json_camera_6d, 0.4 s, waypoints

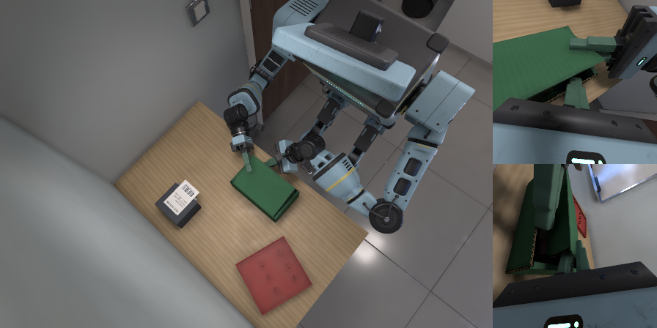R 12 19 1221, 25 96 -10, -28 -3 -96, 6. L 75 3 1234, -66 28 70, -14 -96 26, 0. Base. Camera 2040, -10 -35 -93
{"right": {"position": [0.012, 0.019, 1.221], "rotation": [0.927, -0.264, -0.265, -0.282, -0.029, -0.959], "gripper": 0.006}, "left": {"position": [0.075, 0.003, 1.234], "rotation": [-0.742, -0.073, -0.667, -0.137, -0.957, 0.257], "gripper": 0.000}, "base": [0.000, 0.000, 0.000]}

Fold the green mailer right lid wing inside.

{"right": {"position": [0.013, 0.020, 1.226], "rotation": [0.928, -0.267, -0.260, -0.274, -0.018, -0.961], "gripper": 0.000}, "left": {"position": [0.074, 0.004, 1.233], "rotation": [-0.734, -0.078, -0.675, -0.135, -0.957, 0.258], "gripper": 0.000}, "base": [0.000, 0.000, 0.000]}
